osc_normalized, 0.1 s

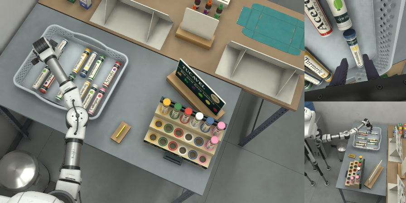R 968 289 945, 41 7 -91, 27 94 19, 35. Base. Camera 193 -250 2494, 37 1 -93, 20 -98 7

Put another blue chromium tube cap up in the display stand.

[0.012, 0.016, -0.079, -0.002, 0.001, 0.043, 0.36, 0.000, 0.000, 0.000]
